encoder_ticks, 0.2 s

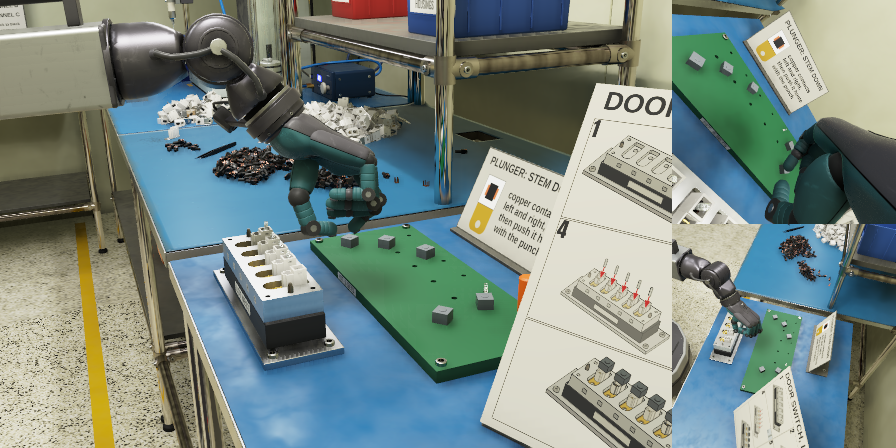R joints 10 92 125 -13 -54 -13, 752 -158 93, -2 -35 -94, 100 0 -2, 0, tips 17 34 104, 18 62 105, 6 36 87, -9 31 78, -18 32 70. Torso joints 584. Base. Camera 504 -839 368, 31 89 -34, 94 -34 -4
2160,3098,125,1905,1436,1902,0,17,34,104,18,62,105,6,36,87,-9,31,78,-18,32,70,584,0,0,2048

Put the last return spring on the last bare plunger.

2164,3082,173,1909,1461,1903,1,17,33,104,18,61,104,6,36,86,-9,31,77,-18,33,70,584,0,0,2048
